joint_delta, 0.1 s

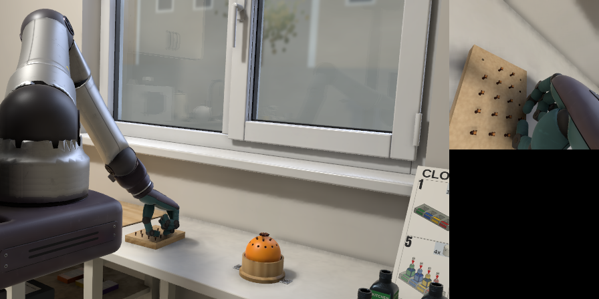R joints -52 63 -28 91 -34 20 88, 566 200 20, -6 -16 -98, 95 -32 0, 3, tips 18 34 107, 18 60 108, 6 43 74, -10 41 66, -21 39 59. Torso joints 692. Base. Camera -366 -612 410, 82 56 -12, 56 -82 5

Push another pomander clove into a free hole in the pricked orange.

R500500500500500500500497t499504500i500495500m500500499r500500500l500500499 B500500500
